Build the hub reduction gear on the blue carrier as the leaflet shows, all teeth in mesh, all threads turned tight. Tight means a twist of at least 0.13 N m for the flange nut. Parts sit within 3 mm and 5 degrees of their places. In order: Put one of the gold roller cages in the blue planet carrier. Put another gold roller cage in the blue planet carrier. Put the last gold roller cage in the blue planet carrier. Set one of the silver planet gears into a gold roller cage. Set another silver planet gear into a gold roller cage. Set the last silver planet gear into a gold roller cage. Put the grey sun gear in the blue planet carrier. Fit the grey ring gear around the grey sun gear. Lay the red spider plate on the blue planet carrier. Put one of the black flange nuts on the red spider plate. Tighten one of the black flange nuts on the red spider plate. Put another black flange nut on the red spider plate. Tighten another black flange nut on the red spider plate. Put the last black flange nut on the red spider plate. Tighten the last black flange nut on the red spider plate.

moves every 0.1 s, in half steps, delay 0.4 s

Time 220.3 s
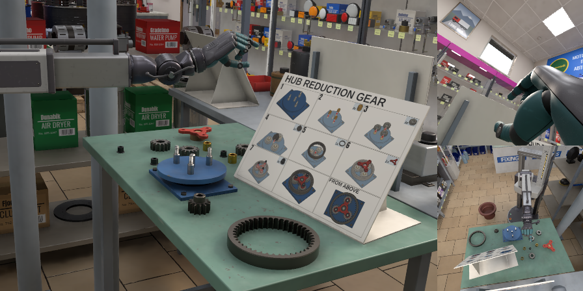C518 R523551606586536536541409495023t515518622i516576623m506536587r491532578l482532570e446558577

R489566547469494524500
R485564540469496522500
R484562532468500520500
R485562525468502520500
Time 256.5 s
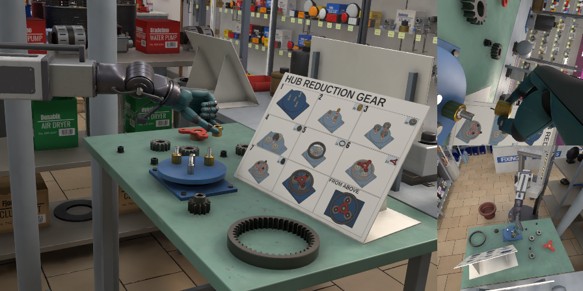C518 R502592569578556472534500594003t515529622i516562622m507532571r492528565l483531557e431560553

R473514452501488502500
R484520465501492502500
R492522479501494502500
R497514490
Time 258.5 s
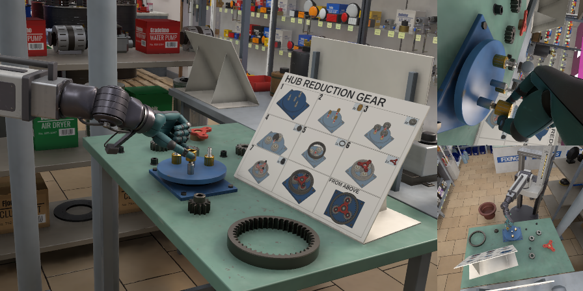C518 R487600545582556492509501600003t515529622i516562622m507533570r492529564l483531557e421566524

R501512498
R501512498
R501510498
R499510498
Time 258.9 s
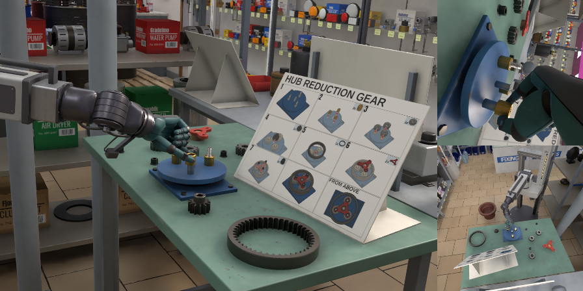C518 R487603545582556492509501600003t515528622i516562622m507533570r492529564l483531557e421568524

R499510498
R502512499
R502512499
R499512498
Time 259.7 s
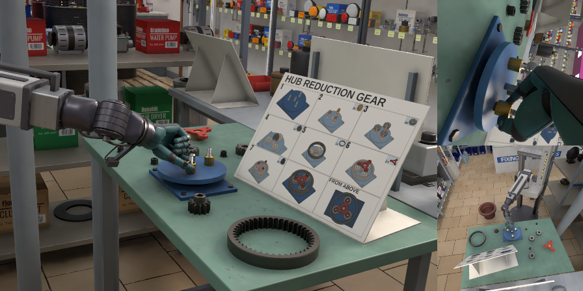C518 R487608545582556492509501600003t515528622i516562622m507533570r492529564l483531557e421572524

R502500499t502511497i501493498r500500499
R502496499t501500500i500499500r500500499
R502484499t500499500i500501500r499500500
R502468499r499500500
R505450509500498500500t499500500r500500499
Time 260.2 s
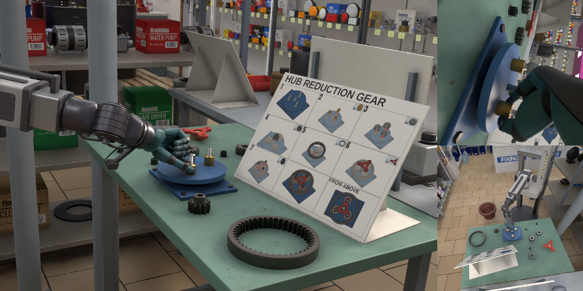C518 R487609545583556492509501600003t514529622i516562622m507533570r492529564l483531557e421573524

R514438525500494500500t500499500i500501500r500500499
R527444550501492502500t500496499i499505500m500500502r500500501l500500501
R540458574501492502500t500493500i499510501m500500506r500501507l500500506
R546476586501490502500t500491500i499512501m500500509l500500505
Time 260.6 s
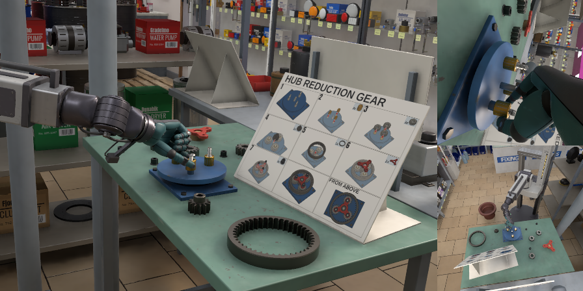C518 R488604545582556492509501600007t515526622i516564622m507533570r492529565l483531557e421570524

R547490590502490499500t500490500i500512500m500501507r500501504l500501509
R548496592502490499500t500490500i500511500m500501504r499501507l499501507
R547498590501488502500t500489500i500511499m500501503r499501503l500500503
R548500592501488502500t500489500i500511499m500501503r499501503l500501502
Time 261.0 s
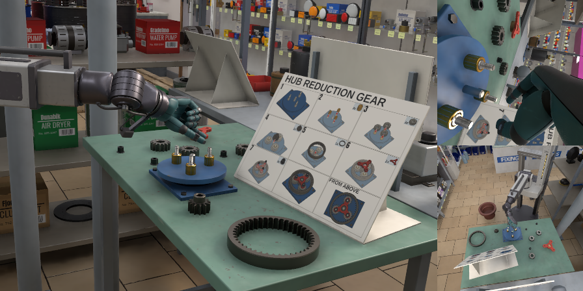C518 R494593558582557497503501600015t515521622i515570623m507533574r492529569l483531560e428561531

R547500590502488501500t500490500i500510499m500501503r500501502l500501502
R548500592502488501500t500495500m499502506
R547504590502488499500l500501502
R547514588500488500500r500500501l500500503
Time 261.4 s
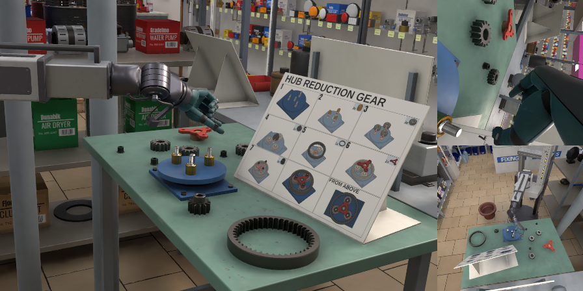C518 R503592577581558502496501600032t515511622i515583623m507534580r492530575l482531567e441559546

R546526585501488502500m500501501l500500502
R537544570502490501500
R528558552502492499500
R517562530502494499500
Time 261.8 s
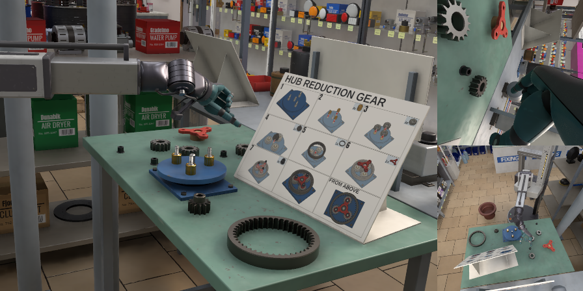C518 R515593600580559510486501599047t515502622i515592622m506536586r491531577l482532569e455559561

R509560516501494502500
R504550505
R502534501500498500500
R499518498
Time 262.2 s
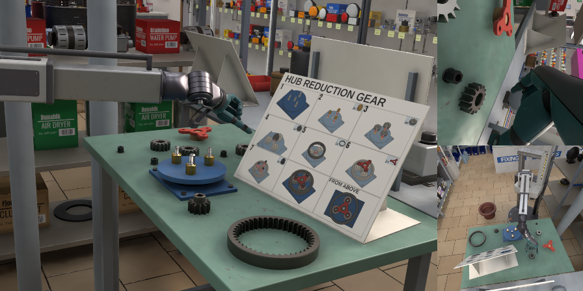C518 R522603615578560516480500598047t515502622i515593622m506536587r491531578l482532570e466566573

hold
R501500498
hold
R501502498t500501500i500498501
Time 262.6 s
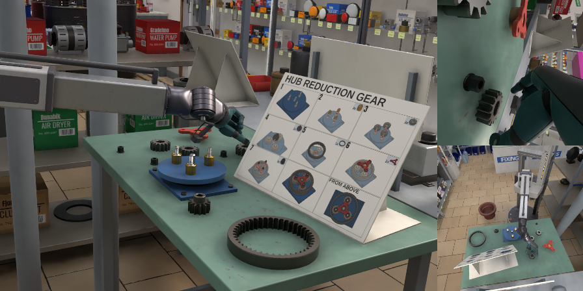C518 R523613617578560518478500597047t515502622i515593622m506536587r491531578l482532570e469575575

R499512496t500504500i500495501
R501524496
R501526498t500504500i500495501
R501520498t500503500i500495501
R499512498
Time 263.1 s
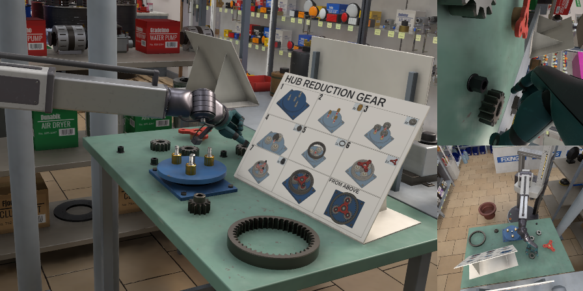C518 R523614616578560518477500597046t515502622i515592622m506536587r491531578l482532570e469576575

R499506498t501502500i500494500
R499504498t500502500
Rt500502500i500498500
Rt500503500i500502500
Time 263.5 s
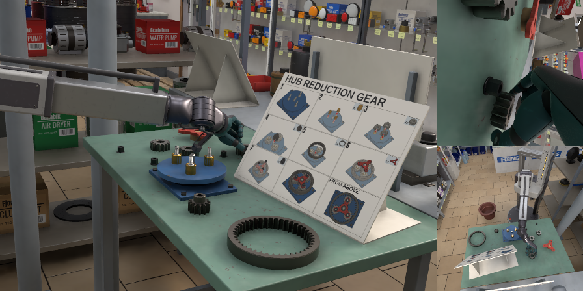C518 R523619616578560518477500597039t515507622i515585623m506536587r491531578l482532570e469581575

R501498498t500503500
Rt500504500
Rt500504500
Rt500504500
R500498500
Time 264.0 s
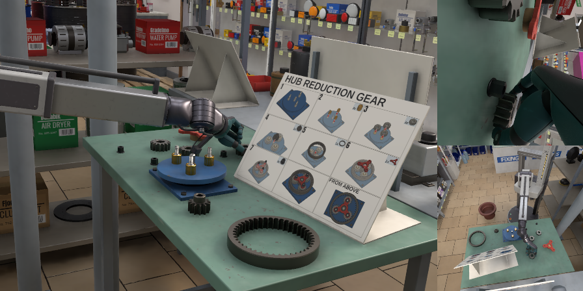C518 R523620616578560518478500597033t515511622i515583623m506536587r491531578l482532570e469582575

Rt500501499i500495500
Rt500506499i500489500m500499498r500499497l501500499
Rt500508499i500488500m500498496r500499496l501499497
Rt501511499i501487500m500498496r500499496l501499496
Rt501513498i501487499m501498496r500499496l501499496
Rt501514497i501487499m501499496r500499496l501500497
Rt501515497i501485499m500499496r500499496l501500497
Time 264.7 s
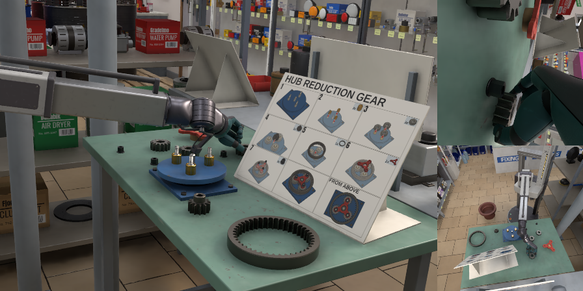C518 R523620616578560518478500597029t515514622i515581623m506536586r491531578l482532570e469582575

Rt501516497i501484499m500499496r500499496l501500497
Rt501517497i501483499m500499496r500499496
Rt501518496i501481498r500500496l501500498
Rt502520496i502480498m500500497l501500498
R499498498t501521496i502479498m500500497r500500497
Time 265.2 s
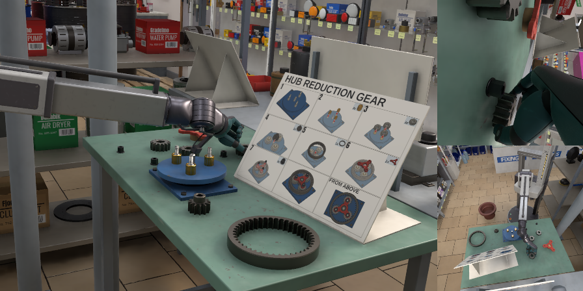C518 R523620616578560518478500597026t515515622i515580623m507533579r492529572l483531563e469581575

R499494498t501522495i502478497m500500497r500500496l501500499
R499486498t502524495i502477497m500500497l501500499
R499472498t501525494i502476496r500500497l500500499
R499454496
R498434492t501524494m500500498r499500497l500500499
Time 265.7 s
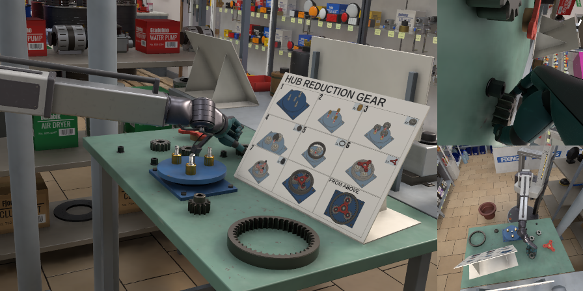C518 R523619616578560518478500597026t515515622i515579623m507533574r492529568l483531560e469581575

R490420480502498499500
R481414464
R473422445500498500500
R463442425
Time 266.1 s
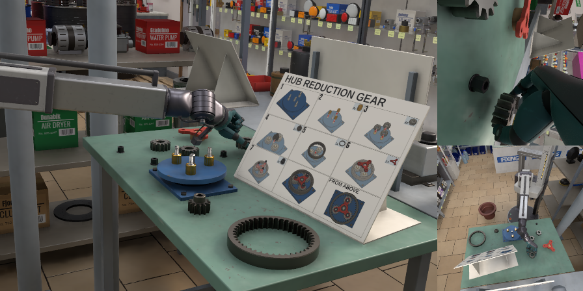C518 R523612616578561518478500597025t516515622i515578623m507533572r492529565l483531558e469577575

R458466412500498500500
R453482405500498500500
R453494403500498500500
R453500403500498500500
